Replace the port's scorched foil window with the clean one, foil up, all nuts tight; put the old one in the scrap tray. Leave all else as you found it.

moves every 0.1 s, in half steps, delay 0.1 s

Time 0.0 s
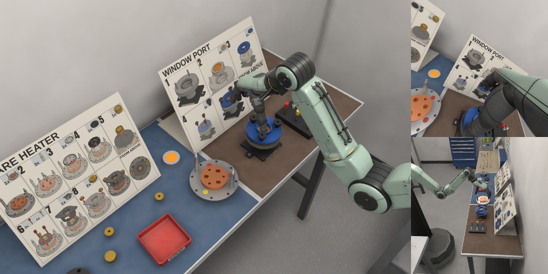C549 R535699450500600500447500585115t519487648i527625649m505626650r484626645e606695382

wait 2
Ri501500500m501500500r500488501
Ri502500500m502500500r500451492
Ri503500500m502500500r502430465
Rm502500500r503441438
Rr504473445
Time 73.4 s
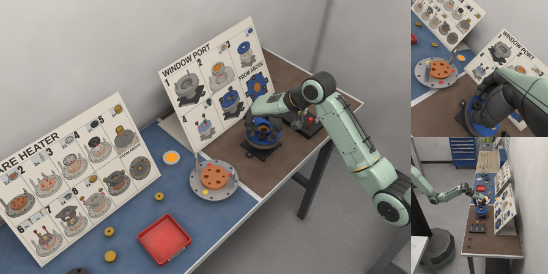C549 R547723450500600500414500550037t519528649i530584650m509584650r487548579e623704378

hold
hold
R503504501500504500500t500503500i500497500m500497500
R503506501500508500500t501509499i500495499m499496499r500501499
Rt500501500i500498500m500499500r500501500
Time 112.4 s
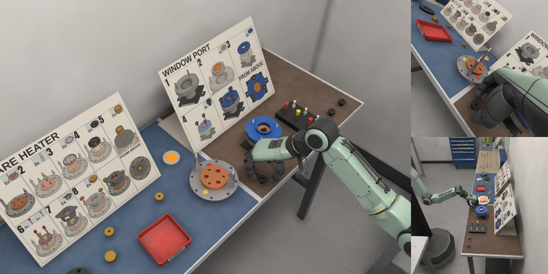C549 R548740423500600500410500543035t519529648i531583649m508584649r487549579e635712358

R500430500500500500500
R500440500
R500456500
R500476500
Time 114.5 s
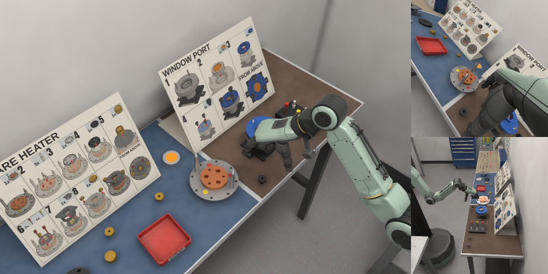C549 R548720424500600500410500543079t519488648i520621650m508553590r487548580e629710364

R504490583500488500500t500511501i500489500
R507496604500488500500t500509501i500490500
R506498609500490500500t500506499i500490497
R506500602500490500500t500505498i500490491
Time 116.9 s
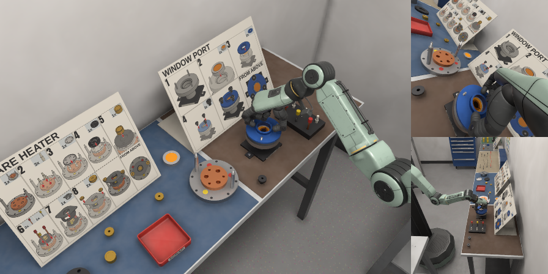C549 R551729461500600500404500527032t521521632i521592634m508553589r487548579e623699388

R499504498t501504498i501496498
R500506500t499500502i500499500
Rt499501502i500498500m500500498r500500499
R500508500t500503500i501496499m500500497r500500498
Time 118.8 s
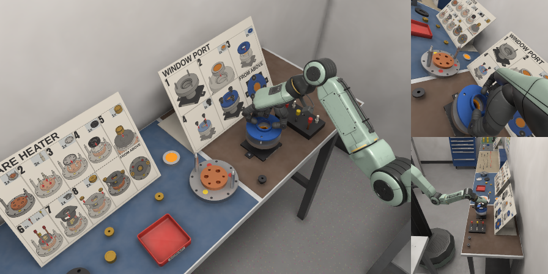C549 R551725461500600500404500527027t522524629i522588631m508553581r487550572e623699389

R505474507500504500500
R513470514500510500500t501513496i502486496m500501499r500500498
R535476535500512500500
R555484556500512500500t501514496i502485495m500500499r500501498
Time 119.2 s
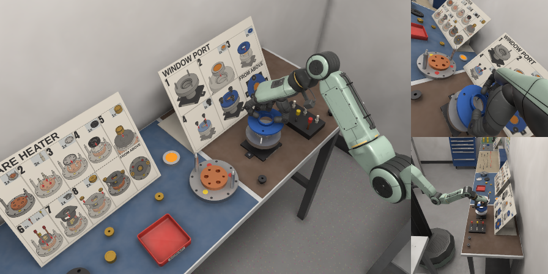C549 R552720463500600500405500531027t522524629i522588631m508553579r487550571e622698390

R567494569498512501500
R572498573500512500500t501516495i503484494m500500498r500501499
R572498575502512499500r500501499
R572498573500512500500t501515495m500501498r500500498
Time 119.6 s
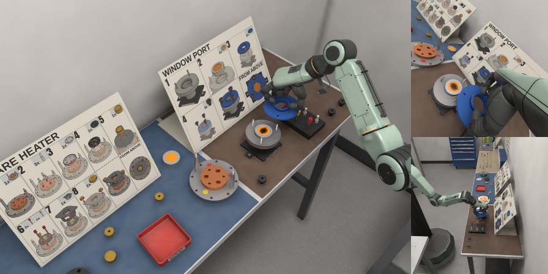C549 R568719479500600500408500540027t522524629i522588631m508553578r487551569e627695397

R572498573500512500500i502485494
R572500573502512499500t501514495m500500499r500500499
R574498574502512499500i502486494
R574498574502512499500t501514496
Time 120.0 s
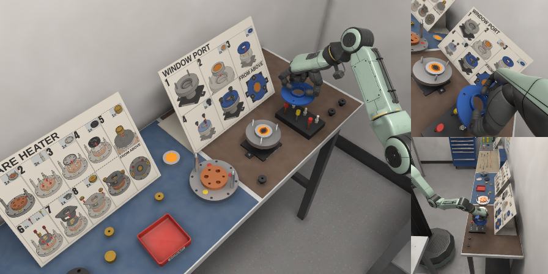C549 R584719495500600500412500548027t522524629i522588631m508554576r487551567e633690405

R572498573502512499500
R568504570502512499500
R560528561502514499500
R548558549502514499500
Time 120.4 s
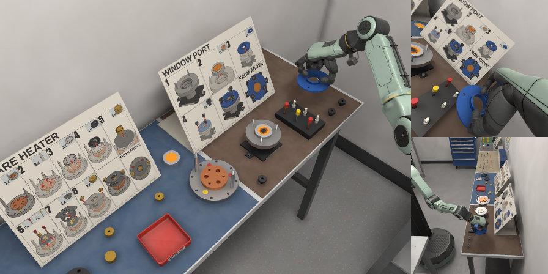C549 R599720511500600500417500556027t522524630i523588631m508554576r487552567e640683415

R528582529502512499500
R509592511502512499500
R502588499502510499500
R499572498502506499500
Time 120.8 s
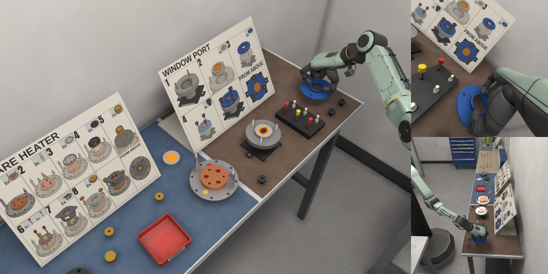C549 R605738516500600499423501564027t522524630i523588631m508554576r487552567e642682416

R499548498
R497530499
R497520499
R499514498
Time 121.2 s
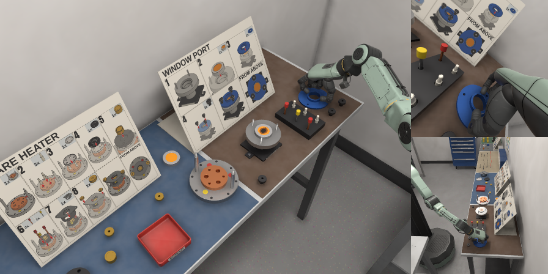C549 R605748516500600499424500565027t523524630i523587631m508554576r487552567e642682416

R498512496
Rt501516494
Rt501517494i502485495
R497510497t501518494i502484495
Rt500514496i501488497
R497508497t500505499i500496499
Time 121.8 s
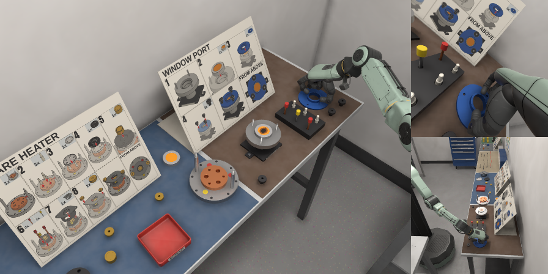C549 R605748516500600501424499565028t522524630i523587630m508554576r487552567e642682416

R497506499t501500500i501500500
R497502499t501499500i501501500
R497500499t500498500
R498496496i500502500
R499492498t499496503i499504503
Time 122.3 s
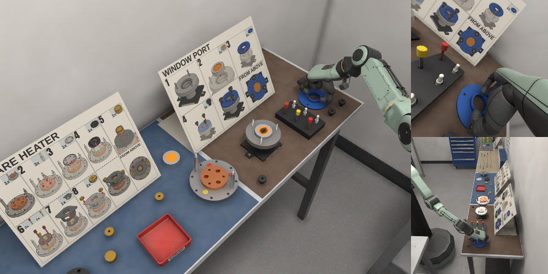C549 R605748516500600500424500565029t523523630i523588630m508554576r487552567e642682416

R502492499t497494508i498507509m500499504r500498504
R503488501t497496507i497505508m500500507r500497507
R500476500t496498505m500500507r500497508
R500460500500498500500i499500501m500500507r500499507
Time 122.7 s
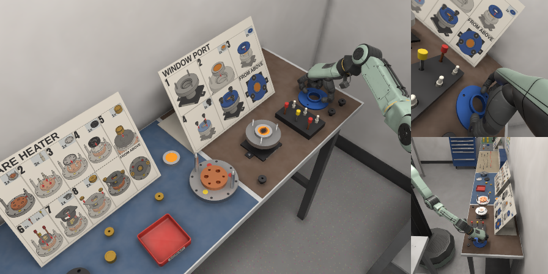C549 R605746516500600500424500565038t520517637i521595638m508553580r487549571e642683415

R497434497500492500500m500499506r500500505
R492412492500488500500t502500499m500499505
R483404481500488500500t502500499m500500503r500500502
R470410467498488501500
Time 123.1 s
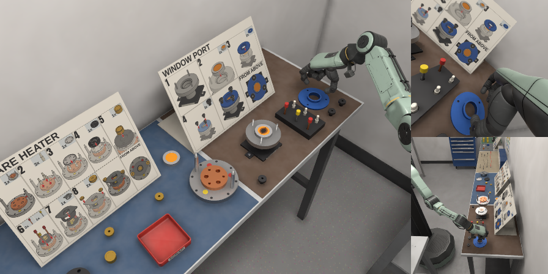C549 R604733515500600501421500561038t518517638i520595639m508552588r487548579e642682416

R449438448497486499500
R431470432497486499500
R422492423498486501500
R421500421498486501500
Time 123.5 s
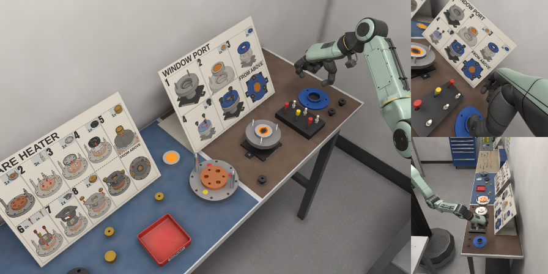C549 R594719505500600501415500553038t520517638i520595639m508553589r487548580e638686412

R423502420498486501500
R424500422498486501500
R424500422498486501500
R423502420497486499500
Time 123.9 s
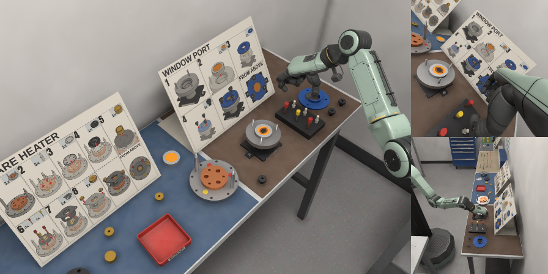C549 R579719490500600501411499545038t520517638i520595639m508553589r487548580e632692402

R424500422498488501500
R425502424498488501500
R428508427498486501500
R436516434500486500500
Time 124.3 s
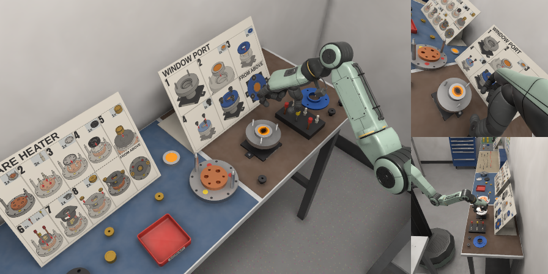C549 R560719471500600500406500535038t520517638i520595639m508553589r487548580e625696394

R460522459500490500500
R483526481498492501500
R496520495
R500508500
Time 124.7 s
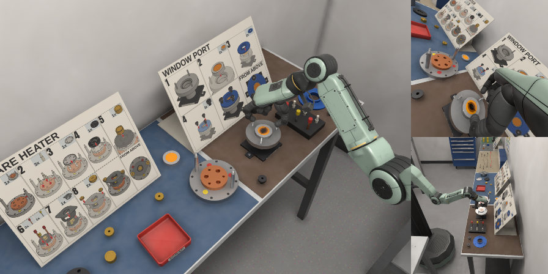C549 R551723461501600500404501527038t520517638i520595639m508553589r487548580e622698390

R500502500
hold
R500500500
hold
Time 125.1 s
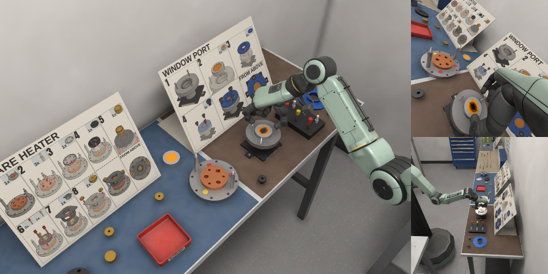C549 R550724461500600500404500527038t520517638i520595639m508553589r487548580e622698389

hold
hold
R502508499
R502520499
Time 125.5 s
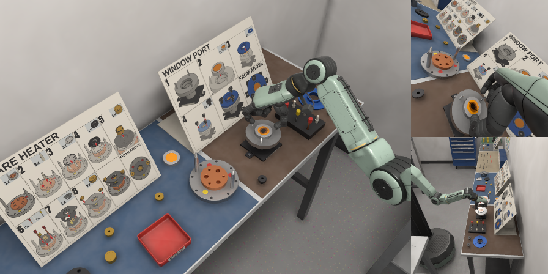C549 R550724461500600500404500527038t520517638i520595639m508553589r487548580e623698389

R503528501
R503530501
R502526499
R500518500t501502497i501498497
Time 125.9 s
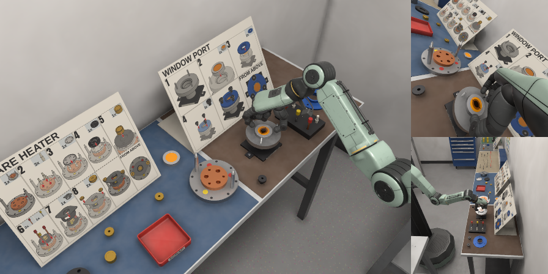C549 R551730461500600500404500527038t520517638i520595639m508553589r487548580e624699388

R500510500t502506492i502495492
R500506500t502505492i502496492
R500504500t501505495i501496495
R500504500t500500501i499500500
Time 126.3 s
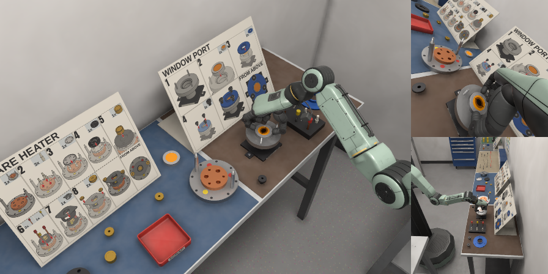C549 R551733461500600500404500527030t521522631i522590632m508553589r487548580e624700387

R500504500t500502502i500498500m500500499r500500499
R500506500t500503501i500497500m500500496r500500497
Rt500503499i501496499r500500496
Rm500500496
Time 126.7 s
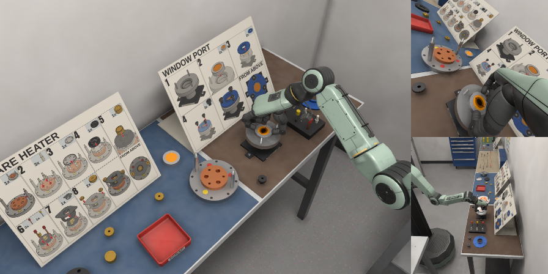C549 R551733461500600500404500527030t522522631i522590631m508553588r487548578e624700387

Rm500500496r500500497
Rr500501497
Rm500500497
hold
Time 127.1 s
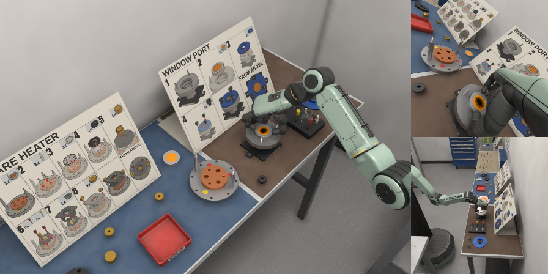C549 R551733461500600500404500527030t522522630i522589631m508553583r487549574e624700387

hold
R500500500
R500494500
R500490500
R500484500t500504499r500501499
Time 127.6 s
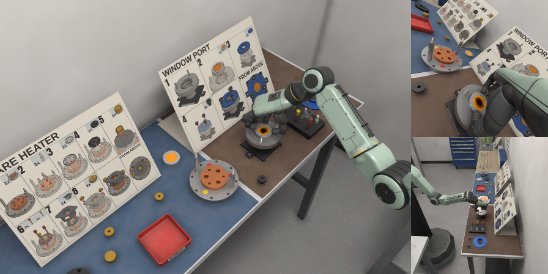C549 R551733461500600500404500527030t521522631i522589631m508553581r487549573e624700387

R502472499t500505499i500496499m500500498r500501498
R499460498
R491440491500498500500t500506498i500495498m500501497r500501497
R482426479500496500500
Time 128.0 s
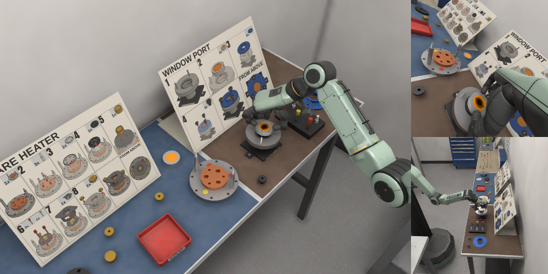C549 R551727461500600500404500527029t521522631i522589631m508553580r487550571e623699389

R461440456500496500500m500501497r500501497
R440468434499496498500
R431488423499496498500
R430496421498496501500
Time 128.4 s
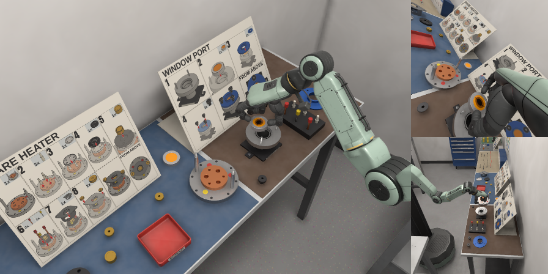C549 R545715454500600500403500525030t521523630i522590631m508554577r487551568e618697388

R430500421498494501500
R431500423
R431498423501496502500
R430500421501496502500
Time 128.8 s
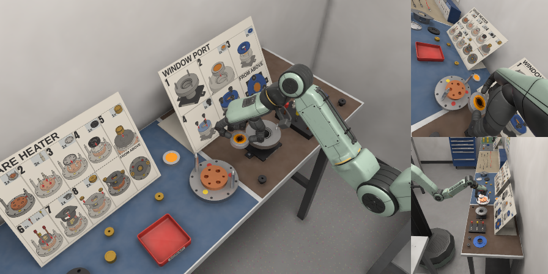C549 R527714435501600500402501521030t521523630i522590631m508554576r487551568e611698381

R430500421498496501500
R430498421498494501500
R431500423
R431500423501496502500
